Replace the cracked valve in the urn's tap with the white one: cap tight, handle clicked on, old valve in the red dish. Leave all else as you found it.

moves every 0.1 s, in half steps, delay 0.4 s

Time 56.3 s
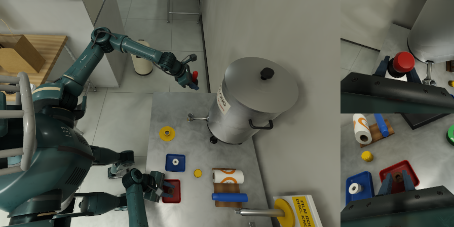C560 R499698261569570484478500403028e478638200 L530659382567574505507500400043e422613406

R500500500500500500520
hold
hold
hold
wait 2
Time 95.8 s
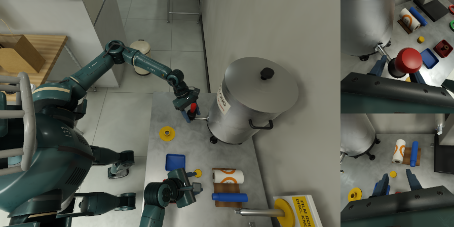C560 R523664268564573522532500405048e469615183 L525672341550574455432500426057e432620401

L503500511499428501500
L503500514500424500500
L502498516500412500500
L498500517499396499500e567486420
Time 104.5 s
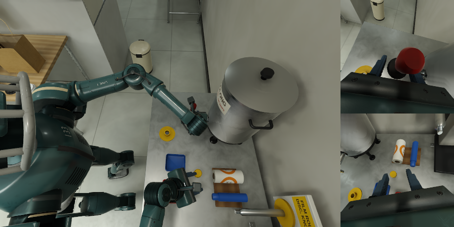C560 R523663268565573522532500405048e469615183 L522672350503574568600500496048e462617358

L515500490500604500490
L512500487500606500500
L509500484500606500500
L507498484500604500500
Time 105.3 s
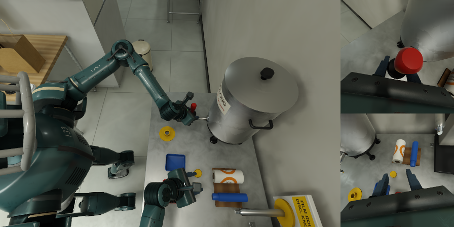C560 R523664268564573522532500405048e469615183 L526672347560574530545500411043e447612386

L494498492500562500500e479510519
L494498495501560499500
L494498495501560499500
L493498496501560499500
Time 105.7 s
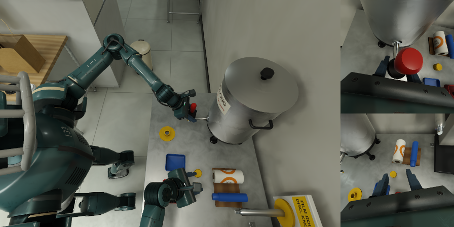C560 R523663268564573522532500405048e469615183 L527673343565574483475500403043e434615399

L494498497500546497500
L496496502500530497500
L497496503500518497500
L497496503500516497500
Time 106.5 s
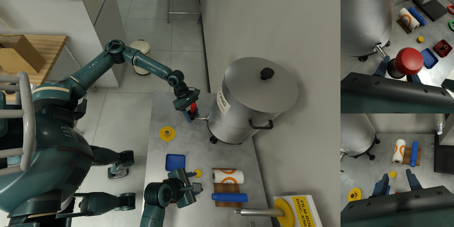C560 R523664268564573522532500405048e469615183 L525673340542574447422500437043e434624401

L499498504501510499500
hold
hold
L499498504500508500500
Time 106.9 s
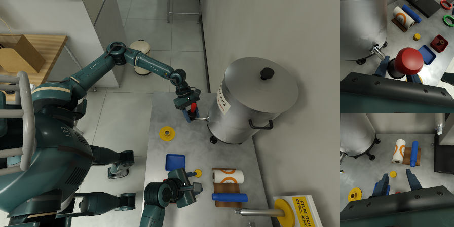C560 R523664268564573522532500405048e469615183 L524673339535574443415500447043e436626400

L499498504501514499500
L497498503501516499500
L499498504501514499500
L499498504500512500500
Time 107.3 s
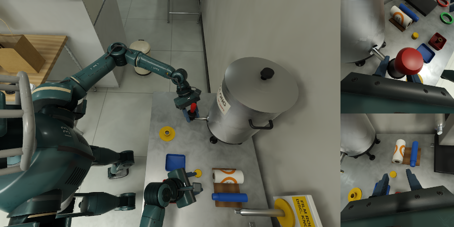C560 R523664268564573522532500405048e469615183 L524673339534574442414500449043e436626399

hold
hold
L500500500500500500500
hold
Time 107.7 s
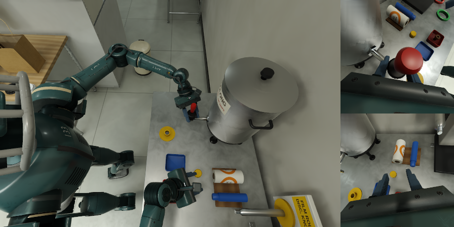C560 R523664268564573522532500405048e469615183 L524673339529574440410500456043e437628398

hold
hold
L500500500500500500533
hold
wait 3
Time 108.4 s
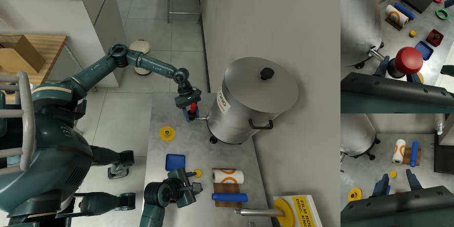C560 R523664268564573522532500405048e469615183 L524673339529574440410500456043e437628398

hold
L499500501
L495486514
L491466530499496499500
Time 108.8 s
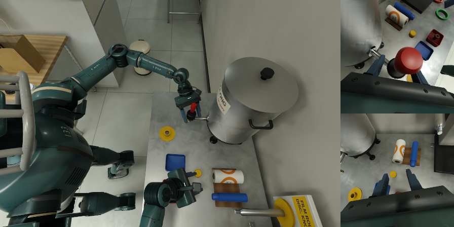C560 R523664268564573522532500405048e469615183 L524673339529574440410500456075e437628398

L480444544497486497500
L469434553496476499500
L455432551496474499500
L442438544497474497500
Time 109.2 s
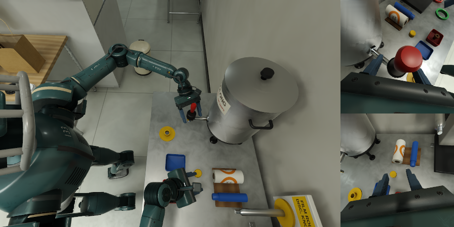C560 R523664268564573522532500405048e469615183 L523672340529574440410500457076e436627399

L440452531497476497500
L444462524497480500500
L457474517497486500500
L468482511499490499500
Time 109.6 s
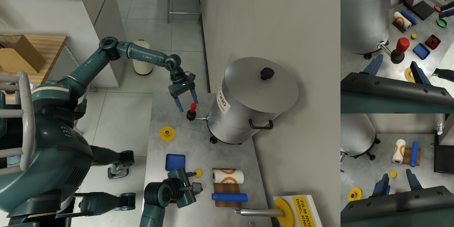C560 R523664268564573522532500405048e469615183 L517659350539572443417500444076e425623407

L482490505
L493494502
hold
hold
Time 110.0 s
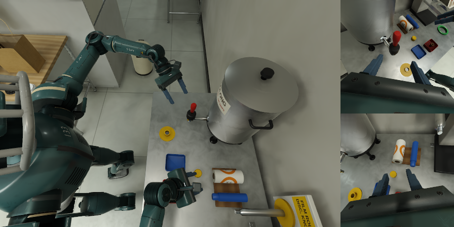C560 R523664268564573522532500405048e469615183 L506651356548571448427500432076e410622412

hold
hold
hold
hold
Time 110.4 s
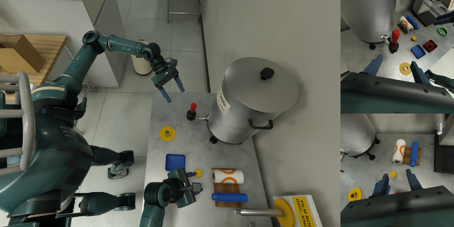C560 R523664268564573522532500405048e469615183 L503649356549570449428500431076e407622413

L499502499
hold
L500500500
hold
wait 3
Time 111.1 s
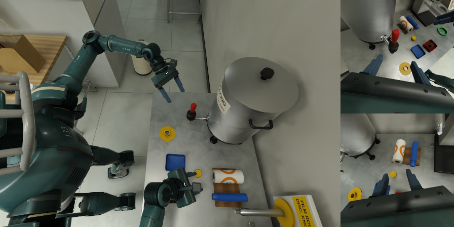C560 R523664268564573522532500405048e469615183 L503649356549570449428500431076e407622413

hold
hold
hold
hold
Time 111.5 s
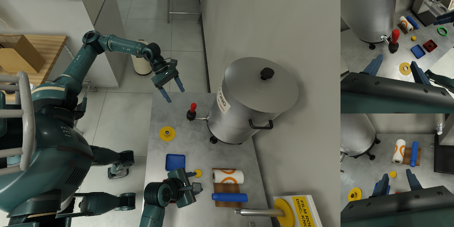C560 R523664268564573522532500405048e469615183 L503649356549570449428500431076e407622413

hold
hold
hold
hold
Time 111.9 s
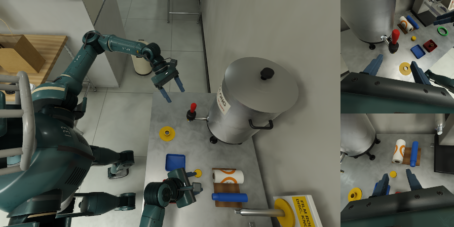C560 R523664268564573522532500405048e469615183 L503649356549570449428500431076e407622413

done
